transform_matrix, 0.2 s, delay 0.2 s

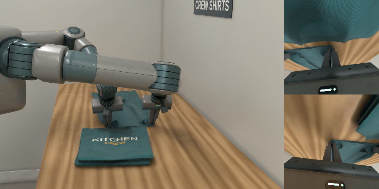R 698 -190 20, 30 49 -82, -81 58 5, 6. L 527 -72 20, 36 45 -82, -82 57 -5, 6. Base. Camera -449 -1255 564, 69 68 -26, 70 -71 0
right matrix: -0.502 -0.810 0.303 0.698 -0.647 0.584 0.490 -0.190 -0.574 0.050 -0.817 0.020; gripper: 0.006
left matrix: -0.446 -0.818 0.363 0.527 -0.688 0.573 0.445 -0.072 -0.573 -0.051 -0.818 0.020; gripper: 0.006
base: 0.000 0.000 0.000

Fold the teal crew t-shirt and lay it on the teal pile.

right matrix: -0.503 -0.811 0.300 0.693 -0.648 0.583 0.490 -0.188 -0.573 0.052 -0.818 0.016
left matrix: -0.450 -0.815 0.365 0.533 -0.686 0.577 0.444 -0.076 -0.572 -0.051 -0.818 0.016
